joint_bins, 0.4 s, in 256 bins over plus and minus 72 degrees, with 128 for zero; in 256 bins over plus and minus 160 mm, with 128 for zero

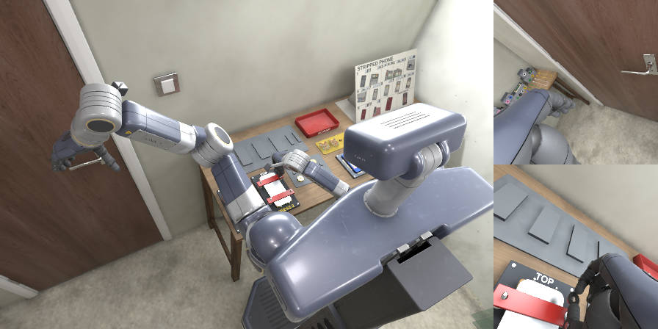R joints 16 20 -51 101 -12 -88 46, 479 -75 919, 0 0 -100, 98 -18 0, 6, tips 18 32 106, 18 61 108, 6 44 67, -10 41 60, -22 40 54. L joints 10 107 44 73 -73 -107 -26, 423 528 1367, 0 0 -100, -59 -80 0, 96, tips 15 12 123, 21 -106 124, 4 -106 125, -13 -107 122, -28 -104 102. Torso joints 658. Base. Camera -95 392 1919, 53 -29 -80, -44 -90 4

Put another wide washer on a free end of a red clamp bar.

113 135 121 121 133 130 135 5 128 128 128 128 128 128 128 128 128 128 128 128 128 128 128 128 128 128 128 128 128 128 255 128 128 128 128 128 128 128 128 128 128 128 128 128 128 128 128 128 128 128
